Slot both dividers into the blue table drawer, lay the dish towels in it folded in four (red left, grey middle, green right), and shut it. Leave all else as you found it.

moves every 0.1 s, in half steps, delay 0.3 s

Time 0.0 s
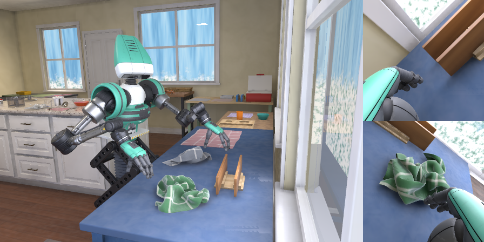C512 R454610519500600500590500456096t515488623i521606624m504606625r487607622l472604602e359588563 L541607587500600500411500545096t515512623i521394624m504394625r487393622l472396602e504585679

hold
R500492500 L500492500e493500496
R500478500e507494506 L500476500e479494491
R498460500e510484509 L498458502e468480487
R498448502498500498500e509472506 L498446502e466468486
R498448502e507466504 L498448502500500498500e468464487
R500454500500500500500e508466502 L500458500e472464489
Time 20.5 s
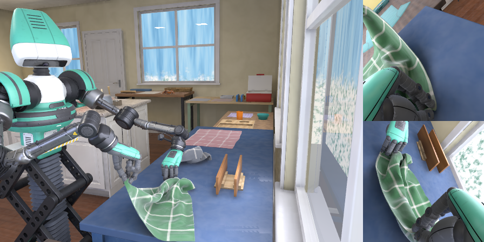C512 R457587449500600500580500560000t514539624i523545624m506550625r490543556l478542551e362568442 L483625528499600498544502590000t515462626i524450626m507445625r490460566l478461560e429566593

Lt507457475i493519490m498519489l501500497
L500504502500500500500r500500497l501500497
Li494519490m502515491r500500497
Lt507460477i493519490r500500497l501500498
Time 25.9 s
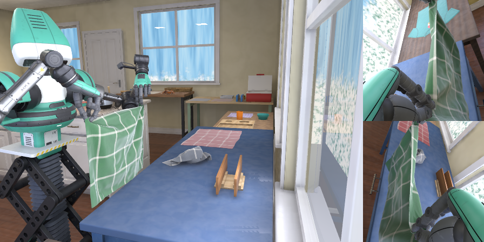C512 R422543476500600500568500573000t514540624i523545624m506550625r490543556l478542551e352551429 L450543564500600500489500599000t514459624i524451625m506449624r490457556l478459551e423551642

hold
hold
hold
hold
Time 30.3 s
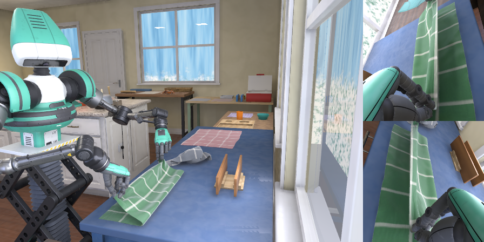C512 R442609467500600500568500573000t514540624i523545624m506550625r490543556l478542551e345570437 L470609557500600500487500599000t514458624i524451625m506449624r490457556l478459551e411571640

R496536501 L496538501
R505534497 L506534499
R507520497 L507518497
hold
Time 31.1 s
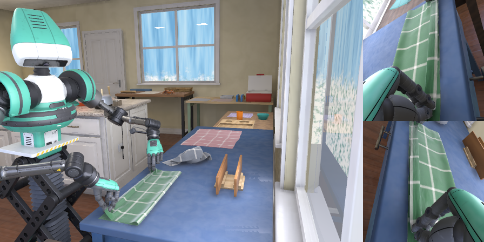C512 R433622469500600500568500574000t514540624i523545624m506550625r490543556l478542551e336572438 L461622560500600500487500599000t514458624i524451625m506449624r490457556l478459551e404573645

R496500489t502498498i502516503m500512499r500499504l501498506 L504500511t501503498i500489501m500488501r500502506l501502505
R496500489t501477500i501530501m500524500r500496507l501498505 L504500509t501525500i501473500m500480501l501503506
R496500491t500472501i502528500m499523501r500498508l501498507 L502500509t502529501i500472500m501474502r500501508l501501507
R495498493i499520498m499520500r500499505 L502498509t501525501i499480499m501481501r500501505
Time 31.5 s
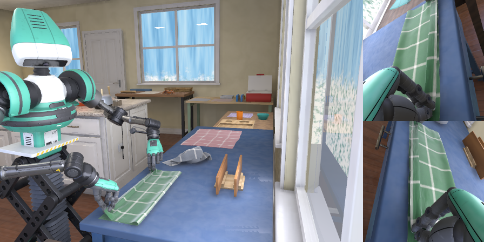C512 R433622469500600500568500574000t514540624i523546624m506550625r490543556l478542551e335572437 L461622560500600500487500599000t514458624i524451625m506448624r490457556l478459551e403573645

R496498491t500491500i499508499m500509500r500501503l500500503 L502498509t500510499i499491499m500491500
R496498491 L504498511t500502500i500498500l500500501
R498498491r500500501 L504498511t500499500r500500501
R498496491 L502496509
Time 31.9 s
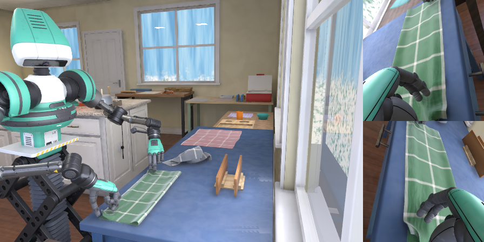C512 R432622467500600500568500574044t515516625i525576625m506575625r490540565l479539558e335571437 L462622562500600500486500599045t515483625i524424626m506423625r490460565l479461558e403572646

R496490489 L502492509
R496482489 L504482511
R498460491 L502460511
R497438493 L503436507
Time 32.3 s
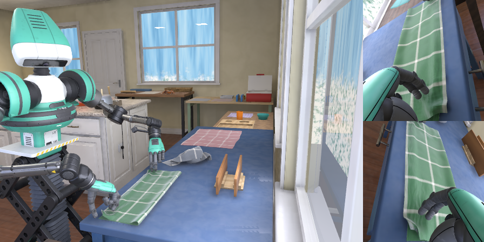C512 R431621464500600500568500574049t515515624i524579625m506579625r490540566l479539559e334570436 L463622565500600500486500599048t515485624i524422626m506421625r490460566l479461559e403571648

R497422493 L503420507
R497418493 L501416506
R499430494 L501432504
R498452498 L502454502
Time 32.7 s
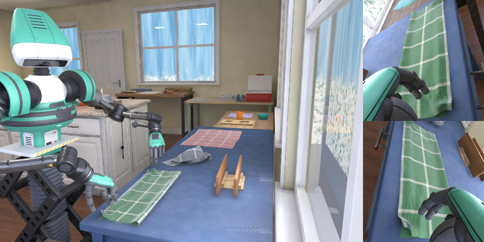C512 R431614462500600500568500574049t515515624i524579625m506579625r490540566l479539559e333567434 L463614567500600500486500599048t515485624i524422626m506421625r490460566l479461559e403568650

R498476498 L500476502
hold
R500500500
hold
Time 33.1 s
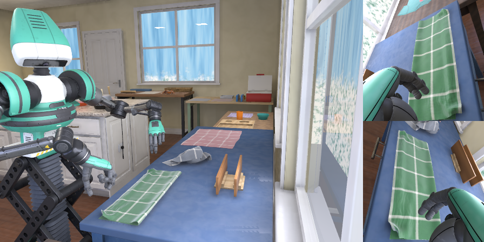C512 R430599461500600500568500574049t515515624i524579625m506579625r490540566l479539559e334562431 L463600568500600500486500599048t515485624i524422626m506421625r490460566l479461559e406564651

hold
hold
L502500500
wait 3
Lt499501500i500498500
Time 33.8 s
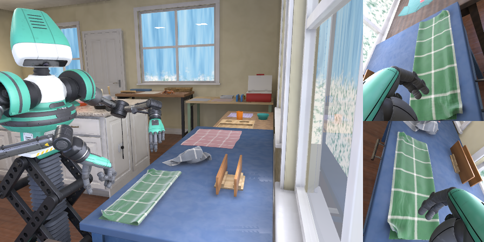C512 R430598461500600500568500574049t515515624i524579625m506579625r490540566l479539559e334562431 L464599568500600500486500599048t515485624i524422626m506421625r490460566l479461559e406564651

Lt499507501i499492501m500496501r500501505l500500501
Lt499516501i498486501m500487501r499499525l501502514
Lt500523499i498478499m499478501r497473550l499490538
L500500500t501521498i498480498m498477500r496441549l493459547
Lm498485499r498441530l491438530
Lm499493499r500457506l494448507
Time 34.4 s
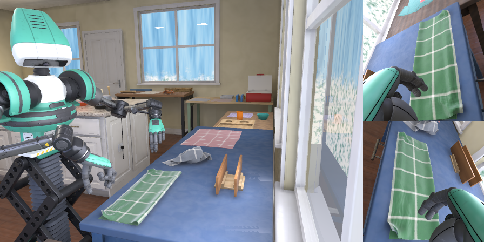C512 R430598461500600500568500574049t515515624i524579625m506579625r490540566l479539559e334562431 L464599568500600500486500599076t514499625i522407627m506409626r489459593l480463576e406564651

Lr501484498
Lr500492498l501489494
hold
hold
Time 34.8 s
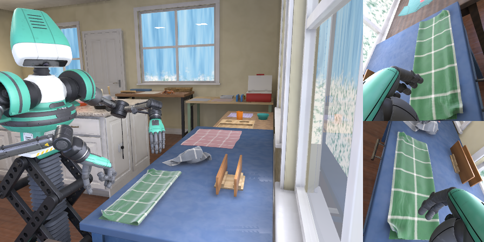C512 R430598461500600500568500574049t515515624i524579625m506579625r490540566l479539559e334562431 L464599568500600500486500599096t515512623i521394624m504394626r487399623l471403606e406564651

Rt500497501i500504502m500502501r500500501 Lr500499500
Rt500488501i499513502m499509501r500499515l501497506
Rt500479500i498522500m499519501r498510540l501501528
Rt500477498i497521497m498523499r495544554l497527547
Ri498514497m498519499r496559540l492557539
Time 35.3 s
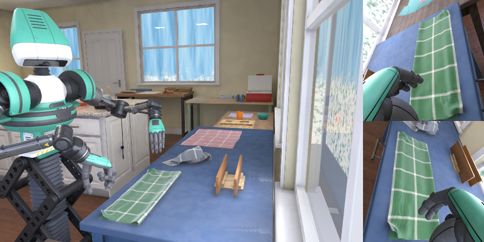C512 R430598461500600500568500574050t515514624i524580625m506579625r490540566l479539560e334562431 L464599568500600500486500599096t515512623i521394624m504394626r487394621l473399604e406564651

Rt500492498m499510499r499554516l492558517
Rr502526501l495540497
Rr501514498l499518494
Rl500508496
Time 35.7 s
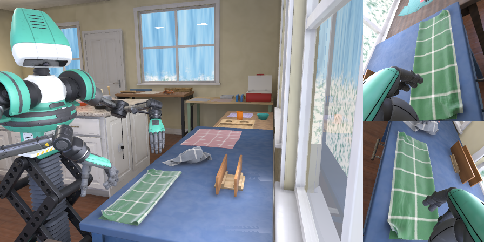C512 R430598461500600500568500574096t515490624i521604625m504603626r486575622l475562607e334562431 L464599568500600500486500599096t516512623i521394624m504394626r487393621l473399604e406564651

Rl501504498
B503500500
B509500500
B518500500
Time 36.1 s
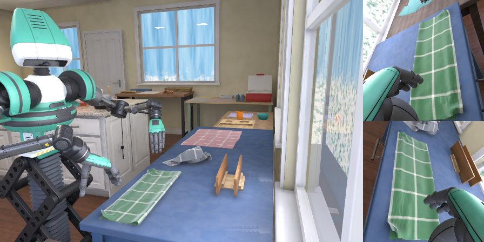C512 R430598461500600500568500574096t515488623i521606624m504606625r487605622l471602604e334562431 L464599568500600500486500599096t516512623i521394624m504394626r487393621l473399604e406564651

B525500499
B531500499
B536500499
B539500500
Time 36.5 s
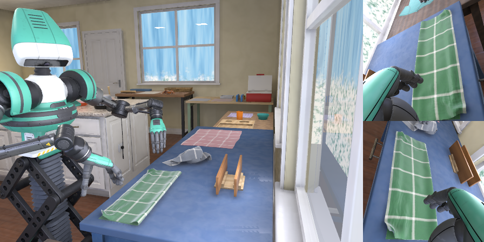C512 R433598460500600500568500574096t515488623i521606624m504606625r487607622l472605602e337562430 L466598567500600500486500599096t516512623i521394624m504394626r487393621l473399604e410564650

B540500500
B539500499
B537500499
B533500499
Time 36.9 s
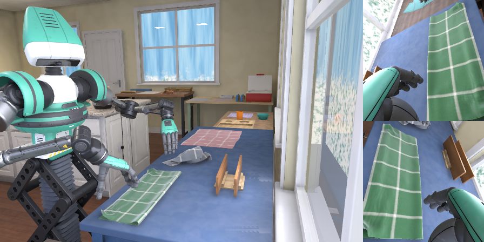C512 R448598455500600500568500573096t515488623i521606624m504606625r487607622l472605602e351562426 L481599562500600500487500599096t516512623i521394624m504394626r487393621l473399604e424564645

B527500500
B521500500
B513500500
B506500500
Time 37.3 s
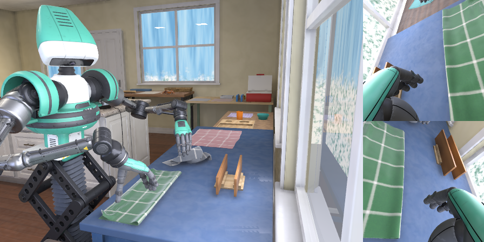C512 R464599450500600500568500573096t515488623i521606624m504606625r487607622l472605602e369562420 L498599556499600500487500599096t516512623i521394624m504394626r487393621l473399604e442564639

hold
hold
hold
hold
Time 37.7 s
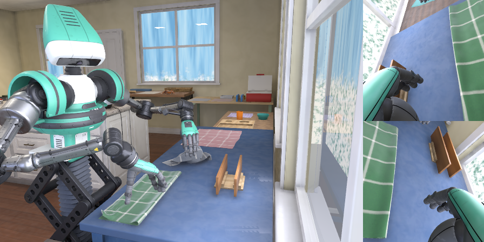C512 R469599448500600500568500573096t515488623i521606624m504606625r487607622l472605602e372562419 L503599554499600500487500599096t516512623i521394624m504394626r487393621l473399604e445564638

hold
hold
hold
hold
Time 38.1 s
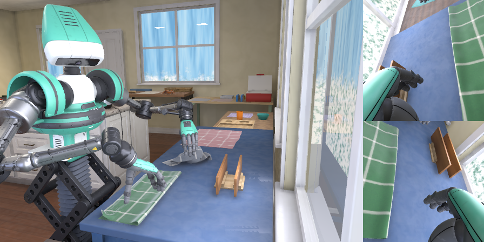C512 R468598448500600500568500573096t515488623i521606624m504606625r487607622l472605602e372562419 L502599555500600500487500599096t516512623i521394624m504394626r487393621l473399604e445564638

hold
hold
hold
hold
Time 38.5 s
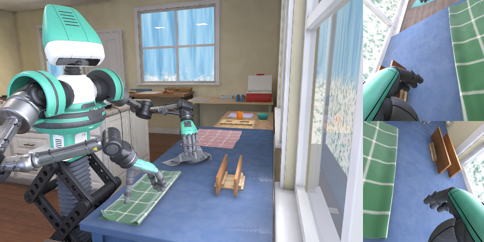C512 R468598448500600500568500573096t515488623i521606624m504606625r487607622l472605602e372562419 L502599555500600500487500599096t516512623i521394624m504394626r487393621l473399604e445564638

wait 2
R500500498501506496500t500508502i500492502m500497500r500497500l500498501 L516496491500492500500t499492501i500507501m500503500r500504500l499504502
R503500495504514491500t500514502i500487502m500491500r500491500l501493504 L533494483498482500500t499487501i500513501m500509500r500510500l500509504
R506502491507522485500t500516501i500485501m500488500r500488500l501492504 L549492474498472498500t500485501i500515501m500511500r500513500l500512505
R507502489508526483500t500512500i500490500m500488500r500488500 L558492470498466498500t500487500i500512500m500511500r500513500l500512502
R506504491506528483500t500509499i500491499m500488500r500488500l500493503 L561490467498466498500t500487500i500512500m500512500r500513500l499512501
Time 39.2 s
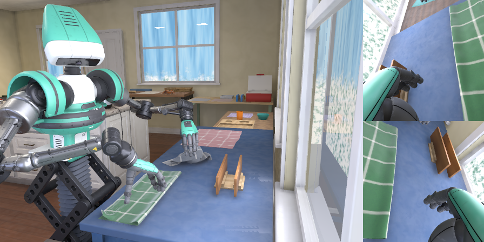C512 R469598448501600500569499572096t515489623i521604625m504606625r487606622l472604602e371562419 L504598554499600500485500599096t515511623i521396625m504394626r487394621l473400605e446564637

R506504491506528483500t500511500i500490500m500488500r500488500l500494503 L563490467498466498500t500487500i500512500m500512500r500513500
R506504491508528483500t500514500i500489500m500488500r500488500l500490503 L563490467498464498500t500487500i500512500m500512500r500512500l500509499
R507502489508528481500t500512500i500488500m500488500r500488500l500486502 L563490467497464497500t500489500i500512500m500512500r500512500l500503500
R507502489508528481500t500510500i500489500m500488500r500488500l500489500 L561490467497464497500t500492500i500505500m500512500r500511500l500504500
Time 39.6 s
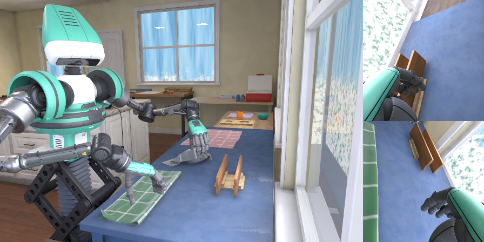C512 R470599446513599504580487558068t515506624i521588626m504591625r487591622l473596607e363560418 L515597548500600499463501593067t515493624i521414625m504408626r487410621l473418610e451567630

R506504491506526483500t500502500i500494500m500495500r500495500 L560490469499464496500t500498500i500505500m500507500r500505500l500502500
R506504493506526483500t500502500i500497500m500495500r500495500l500494499 L562492469499466496500t500498500i500502500m500506500r500504500l500503500
R506504493508528481500i500498500m500499500 L563492467498466498500t500497499i500504499m500501499r500501500
R506504491508528481500t501510498i500493499m500496499l500495500 L563492467498464498500t501488498i500507499m500503499
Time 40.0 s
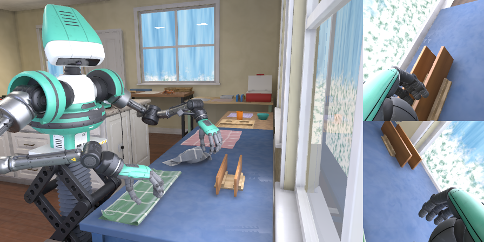C512 R473600444528596506588471537037t515521624i521572626m504574625r487574622l473579610e354560420 L531595540502600497438503578037t515478624i521428625m504425626r487427621l472425610e459568617

R508504492506528483500t500501500i500498500m500499500 L563490467499464496500t500499500i500501500m500501500
R508504492506528483500t501509498i500496499m500496499 L560494469499466496500t501494499i500503500m500503500
R509504490506528481500t499497501i500504500m500500501 L553502473498470498500t499505501i500496500m500500501
R513506487502526480500i500503500 L541508481498480498500i500497500
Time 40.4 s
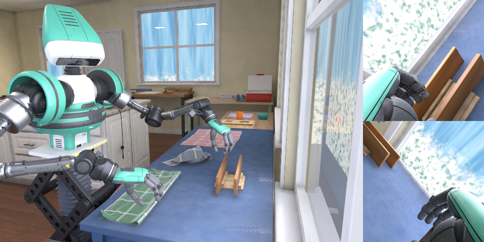C512 R474600443540591505589459519032t515523624i521569625m504572625r487571622l473574609e350566425 L543593534503600497422504562030t515475624i521432625m504428625r487429621l472427609e464568608

R518510484497524477500m500501500 L527514488m500499500
R522510484496524474500 L520520492
R522510486496526474500t500499500 L517524496t500501500
R522510484497526477500 L517524496
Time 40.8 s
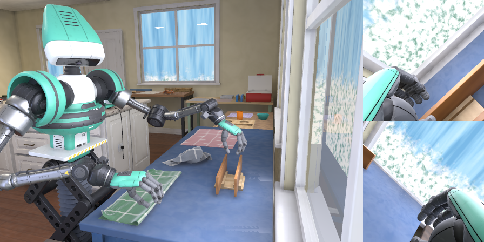C512 R478601440555584498584445498030t515525624i521570625m504570626r487571622l473573609e347584443 L555594528505600497411506544030t515475624i521430625m504429626r487429621l472427609e468565595

R522510486497522479500 L515522495
R514506493497514487500 L511514496
hold
hold
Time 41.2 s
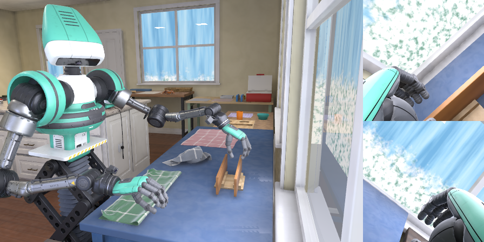C512 R482603436566574487572432486031t515524624i521570625m504570625r487571622l473573609e350593459 L558598527506600497411506544032t515476624i521430625m504429625r487429621l472427609e469565593

hold
hold
R500500500
L500508500
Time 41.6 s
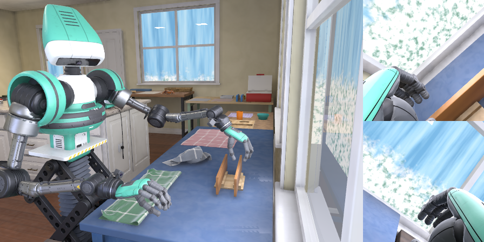C512 R485604435570570482567428483032t515524624i521570625m504570625r487571622l473573609e352596467 L560600527506600497411507544032t515476624i521430625m504429625r487429621l472427609e469564591

L498524502
L498538502
L498542502
L498540502
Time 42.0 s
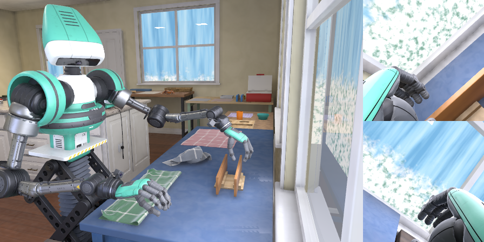C512 R484604435569570482567428483032t515524624i521570625m504570625r487571622l473573609e352596466 L559601527506600497411507544032t515476624i521430625m504429625r487429621l472427609e469565591

L498538502
L498528502
L500512500
L500502500
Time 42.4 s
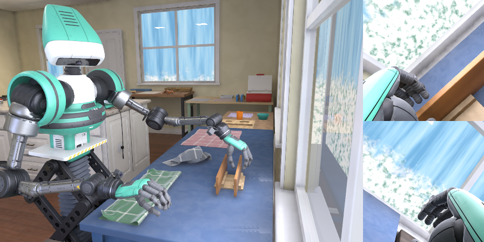C512 R484604435569570482568428483032t515524624i521570625m504570625r487571622l473573609e352596466 L559611527506600497411506544032t515476624i521430625m504429625r487429621l472427609e467568591

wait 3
Lt500498500i500501500m500503500r500502500l500502500
Lt500495500i500504500m500505500r500505500l500505500
hold
Lt500496500i500504500m500505500r500505500l500505500
